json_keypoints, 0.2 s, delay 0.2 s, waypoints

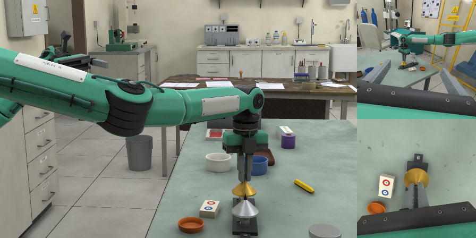R 778 -372 87, 0 0 -100, 93 -38 0, 7. L 549 114 348, 24 -97 -7, -97 -24 -9, 110. Camera 9 -1286 509, 51 83 -22, 85 -53 -1
{"right": {"points": [778.4, -372.0, 206.9, 765.9, -367.0, 86.9, 790.8, -377.1, 86.9]}, "left": {"points": [520.3, 230.5, 357.0, 486.5, 99.1, 342.5, 612.3, 129.7, 354.2]}}

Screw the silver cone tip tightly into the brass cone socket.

{"right": {"points": [778.8, -372.4, 207.1, 774.9, -360.4, 87.2, 782.2, -383.9, 87.1]}, "left": {"points": [520.3, 229.7, 356.8, 486.5, 98.3, 342.4, 612.3, 129.0, 354.2]}}
